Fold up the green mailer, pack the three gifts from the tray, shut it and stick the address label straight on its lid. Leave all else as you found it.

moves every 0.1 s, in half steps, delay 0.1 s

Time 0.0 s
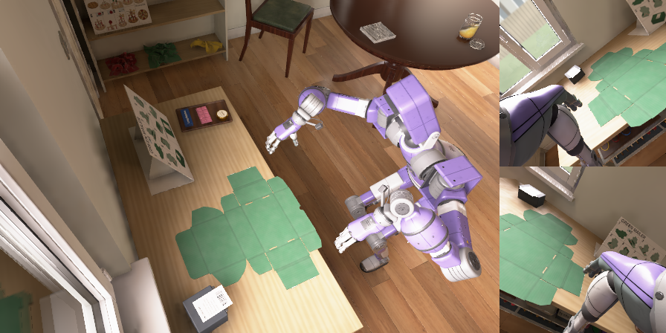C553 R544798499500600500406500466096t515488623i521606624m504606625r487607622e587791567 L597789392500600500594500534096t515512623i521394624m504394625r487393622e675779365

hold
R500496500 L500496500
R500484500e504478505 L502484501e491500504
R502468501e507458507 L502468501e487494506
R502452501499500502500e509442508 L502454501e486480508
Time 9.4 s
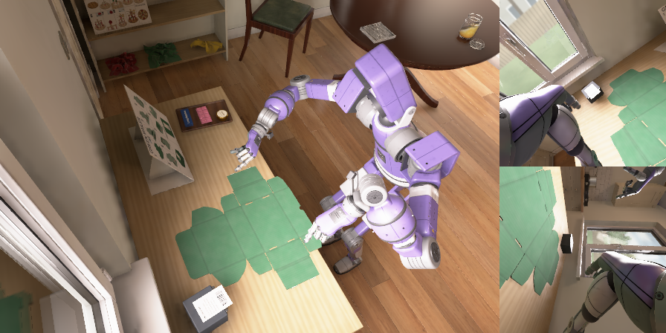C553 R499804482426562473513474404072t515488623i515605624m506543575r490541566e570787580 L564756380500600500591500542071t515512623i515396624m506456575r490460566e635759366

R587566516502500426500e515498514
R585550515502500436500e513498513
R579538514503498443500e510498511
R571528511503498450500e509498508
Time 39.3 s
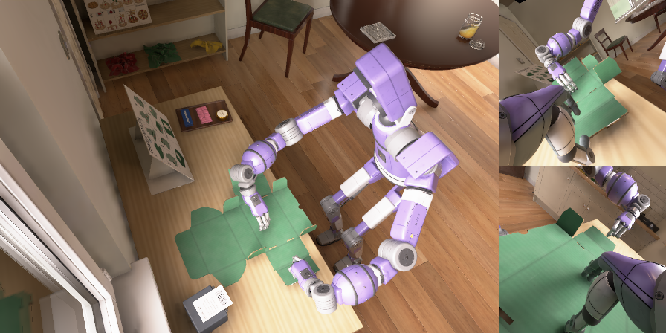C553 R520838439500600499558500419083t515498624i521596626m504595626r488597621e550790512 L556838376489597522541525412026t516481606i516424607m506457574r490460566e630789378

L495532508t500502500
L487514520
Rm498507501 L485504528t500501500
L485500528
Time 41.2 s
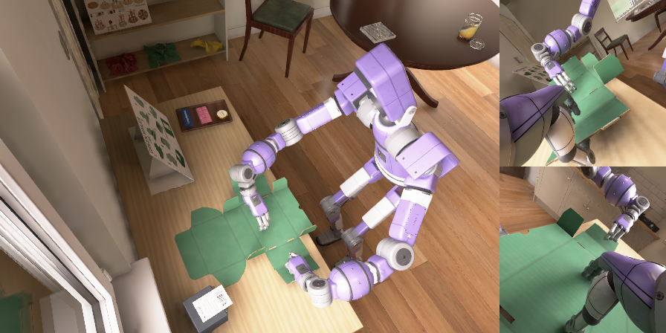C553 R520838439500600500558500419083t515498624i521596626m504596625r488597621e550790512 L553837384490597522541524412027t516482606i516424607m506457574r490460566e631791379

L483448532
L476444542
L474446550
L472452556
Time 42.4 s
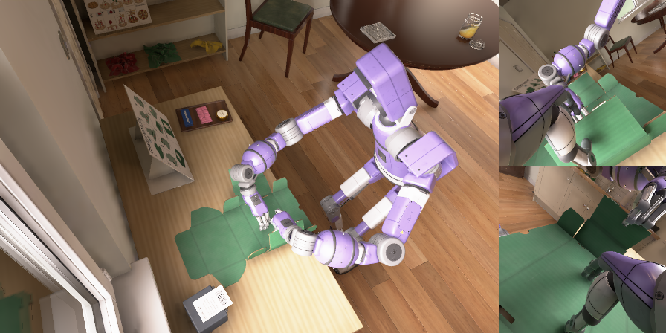C553 R520838439499600500558500419084t515498624i521596626m504597625r488597621e550790512 L540812410490597520541522411029t517485607i516424607m506457574r490458567e624786379

L544508407r501503498
Rm499507501 L538488416r500501499
L535474432500500500500t500498500i500502500
L538486488492498505500t501497501i500505501r500499501
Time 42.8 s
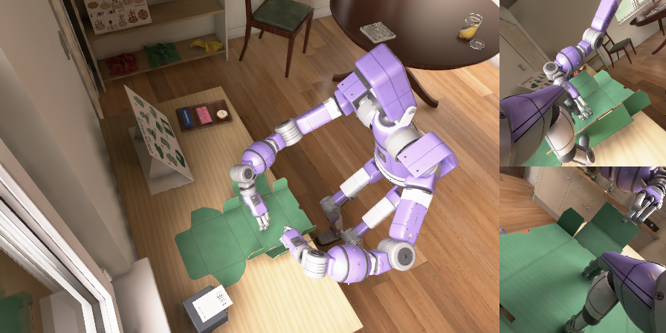C553 R520839439499600500558500419084t515498624i521596626m504597625r488597621e550790512 L549812393489597522541525412025t516480606i516424607m506457574r490461565e630784375

Rm499506502 L545508545484498507500t500502501
L552522579480498509500t501500500i500501499
L550522586480498509500t501493498i501507497m500500498r500500498e575510490
Rm499506501 L550524583482498510500t501496500i500501500m500500501r499500500e562502491
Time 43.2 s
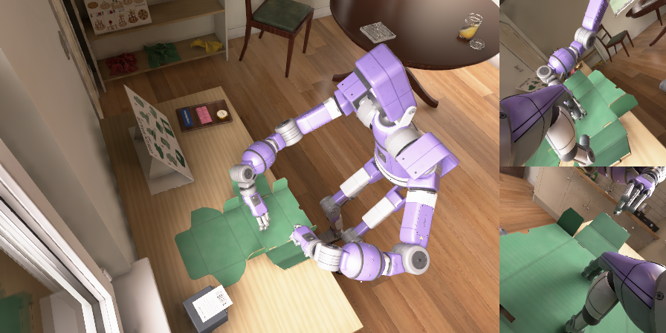C553 R520838439499600499558500419084t515498624i521596626m504597625r488597621e550790512 L557812400485598512541518411023t516480606i517429608m506457574r490460566e641787373

L550526583482498510500t500496499i501505499m500500499r500500499
L549532580482498510500t500501501i500498501m500500501r500500501
L544540572482500510500
Rm499505501 L530564550482500510500
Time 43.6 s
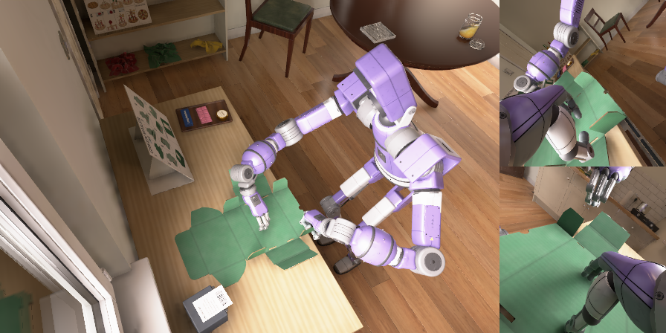C553 R520838439500600499558500419084t515498624i521596626m504597625r488597621e550790512 L567817416478597498542508410015t517475606i518433606m506457573r490460565e653787372

L512578522483498508500
L503558507
L500524500496500502500
hold
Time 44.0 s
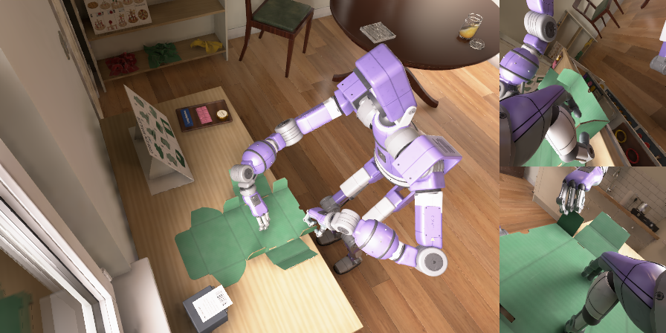C553 R520838439500600499558500419084t515498624i521596626m504597625r488597621e550790512 L571830423472595487543500410018t517476606i517430607m506457574r490460566e658792374

hold
Rm499504501 L496500502t500497500i500502500
L493500503t500497499
Lt501491497i501508497m500500498r500500498
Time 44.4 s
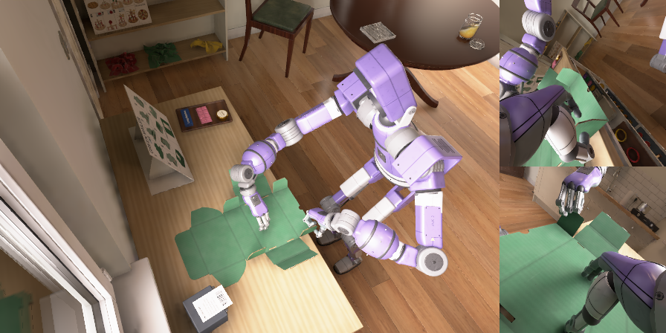C553 R520838439499600499558500419084t515498624i521596626m504597625r488597621e550790512 L571830423472595487543500410016t517475606i517431607m506457574r490460566e657792375

Lt500497500i500504500m500500501r500499500
Li500504501m500500501r500500501
Lt500500502i500503502r500500501
Lt500499501i500504501
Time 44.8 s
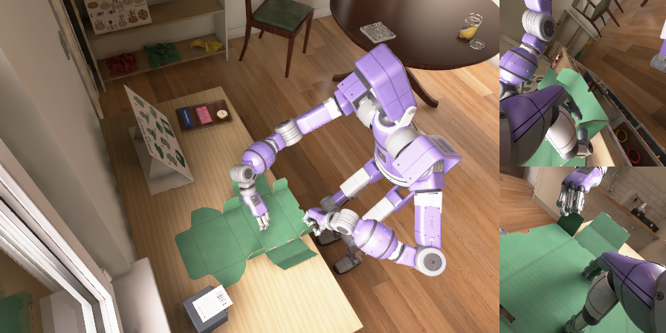C553 R520838439499600499558500419084t515498624i521596626m504597625r488597621e550790512 L570830423472595487543500410009t517471606i518436607m506457574r490460566e657792375

Lt500497500i500505500
Rm499503501 Lt500496500i500505500
Li501505500
Lt501497500i501505500
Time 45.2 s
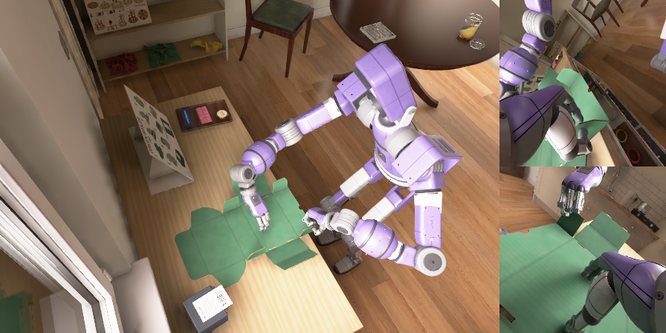C553 R520838439499600500558500419084t515498624i521596626m504597625r488597621e550791512 L570830423472595487543500410003t517467607i518442608m506457574r490460566e657792375

Lt500497500i501505500
Lt500497500i500505500
Lt500497499
Lt500499498i500503498
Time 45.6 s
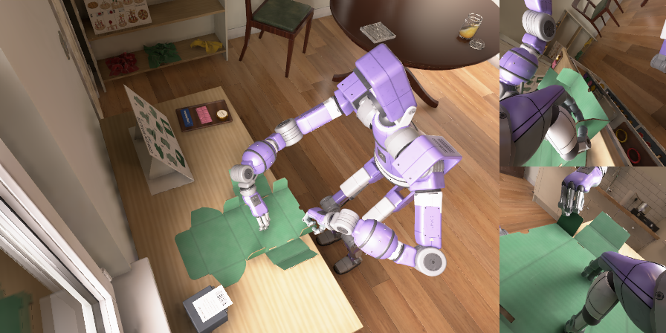C553 R520839439499600500558500419084t515498624i521596626m504596625r488597621e550791512 L570830423472595487543500410000t517464607i519448609m506457574r490460566e657792375

Lt501492494i502509493m500500497r500500498
Lt502485491i503514489r500500497
Rm499503502 Lt503483490i504516488m500500497r500500497
L497498498501498498500t502482490i503517488m500500497r500500497
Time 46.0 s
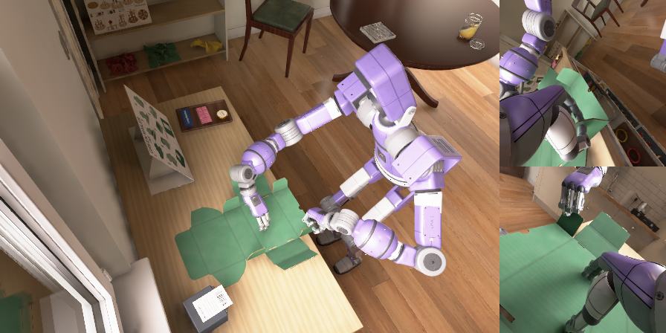C553 R520839439500600500558500419084t515498624i521596626m504597625r488597621e550791512 L570831423472595487543500409000t518463605i520449607m506457572r490460564e657792375

L492494495502498497500i504517487m500500497r500500497
L485492493500500496500t503482489m500500497r500500497
Rm499502501 L482490491500500496500m500500497r500500497
L480490490501500494500
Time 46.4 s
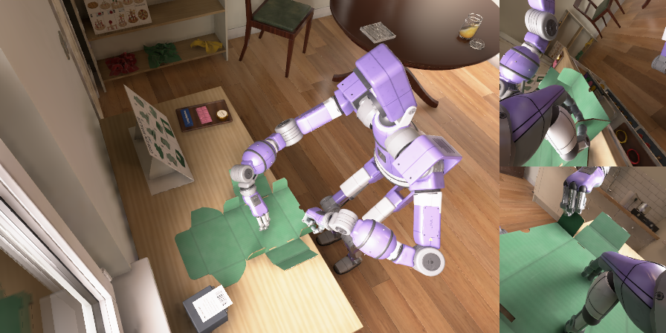C553 R520838439499600499558500419084t515498624i521596626m503597625r488597621e550790512 L569830423473596488543500410000t517463606i519449608m506457568r490460560e655793375

Rm500501501 L477488488503500495500m500500497r500499497
L473488486503500495500
Rm502500502 L467486484504500493500
L464490482503500492500m500499498r500499499
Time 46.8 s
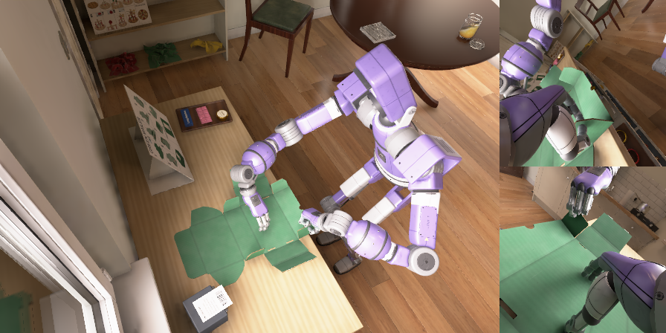C553 R520838439499600499558500418084t515498624i521596626m501598625r488597621e550790512 L565827420478597490543500410000t518463606i519449608m506456565r490459557e648792375

L461492480504500490500
Rm503499501 L456498480504498490500
Rm504498501 L454504479505498492500
L454512479504500490500
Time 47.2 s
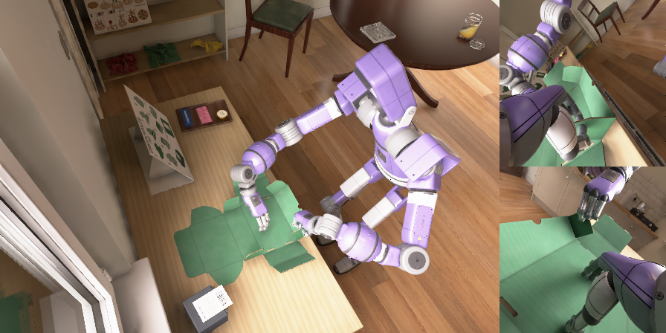C553 R520838439499600499557500418085t515498624i521596626m502598625r488597621e550791512 L557826417485599493543500410000t518463606i519449608m506455563r490458556e640792377

Rm505497501 L456520480504500490500
L461526480504500490500
L466530483504498490500
Rm503496502 L472532485504498490500
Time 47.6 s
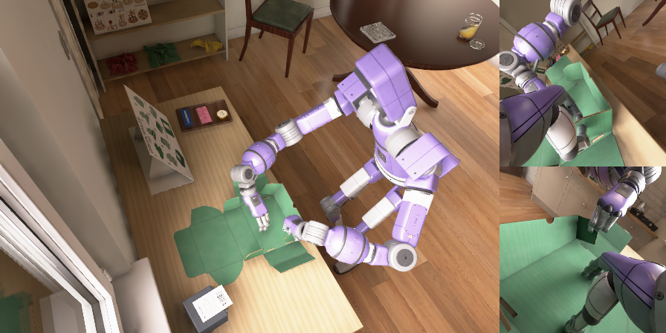C553 R520839439499600499557500418084t515498624i521596626m504598625r488597621e550791512 L550828414491599496543501410000t517463606i519449608m506455563r490458556e633792379

L479532489503500492500
L490530494
Rm502496501 L497528498
L503524499
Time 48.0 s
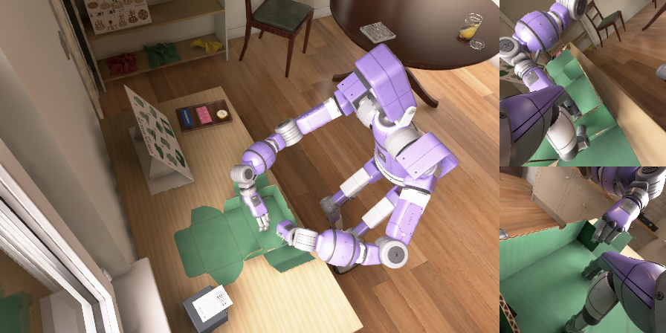C553 R520838439499600499557500418084t515498624i521596626m505598625r488597621e550791512 L545832412495600499543501410000t517463606i519449608m506455563r490458556e627793382

Rm501495501 L504520500
hold
hold
R503490511m501495502
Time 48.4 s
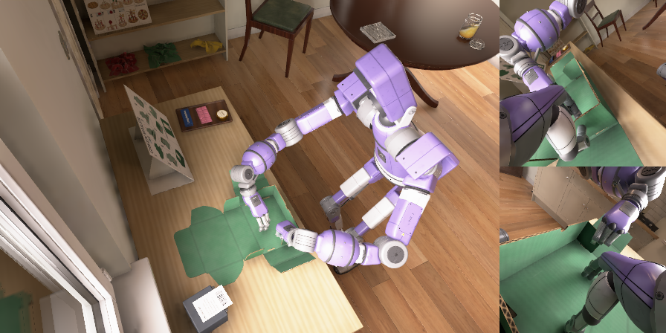C553 R520839438499600499557500418084t515498624i521596626m505597625r488597621e550791512 L545833412495600498543501410000t517463605i519449607m506455563r490458556e627793382

R502464515t500503500i500499500m500494501r500497500
R496454518504502500500t500508500i500493500m499492500r500491500
R491460522503506499500t500512500i500490500m499490499r500487500
R488474528501506498500t500512500i500490499m499489499r500487500
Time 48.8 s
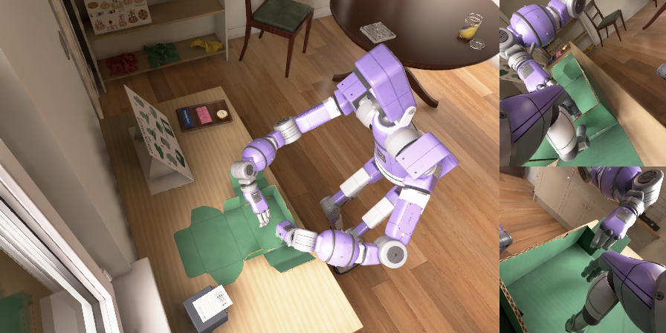C553 R520833441499600502557502418076t515501624i521594626m505591626r488593621e549790515 L545833412495600498543501410000t517463605i519449607m506455563r490458556e627793382

R486478529501506498500t500511500i500490500m500488500r500488500e491490530
R485486531501506498500t500510500i500489500m500488500r500488500
R484490533501506498500t500510500i500488500m500495500r500495500
R483494534499508497500t500508500i500495500m500495500r500495500
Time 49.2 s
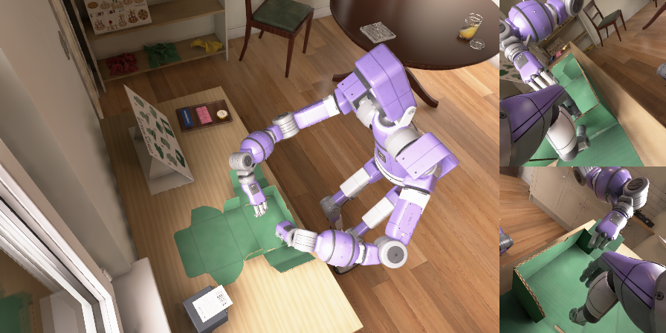C553 R517828447500600502553502415047t515516625i521580626m504576626r488576621e547788521 L545833411495600498543501410000t517463605i519449607m506455563r490458556e627793382

R482498536499508497500t500503500i500494500m500495500r500495500
R480500532501506498500t500503500i500495500m500495500
R474498526501506498500t500501500i500499500m500499500r500497500
R468496518501506498500t500510498i499495499m500497499
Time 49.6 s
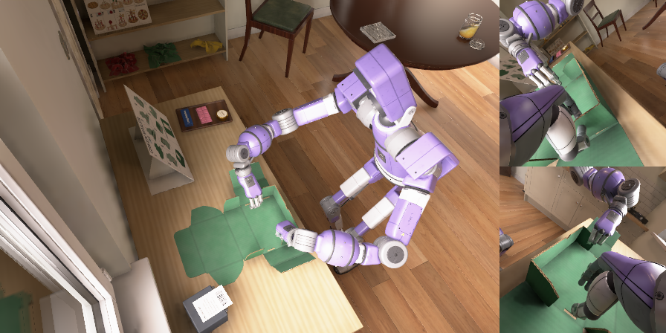C553 R513827455502600502549501413032t515523625i521570626m504569626r488569621e546788526 L545833412495600498543501410000t517463605i519449607m506455563r490458556e627793382

R464498508501506498500t500502500i500498500m500499500
R463498496499506497500t500506499i500495499m500497499
R462498488499508497500t500498500i500501500m500501500
R462498486500508500500t500498500i500501500m500501500
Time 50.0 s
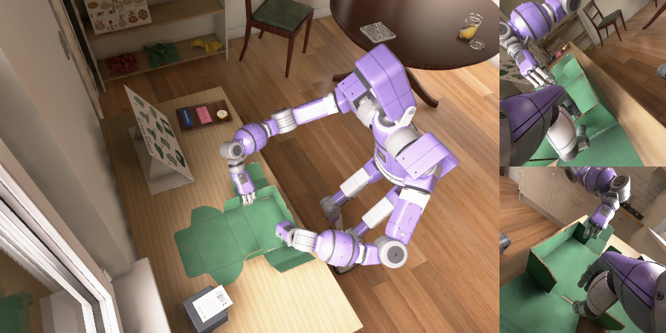C553 R506827456504600502545500410023t515528624i521566625m504567625r488569621e545783522 L545833412495600498543501410000t517463605i519449607m506455563r490458556e627793382

R462498486500506500500
R463498484501506498500
R466498483501506498500t500501500i500498500m500498500r500498500
R480500487t500503500i500499500m500499500r500497500
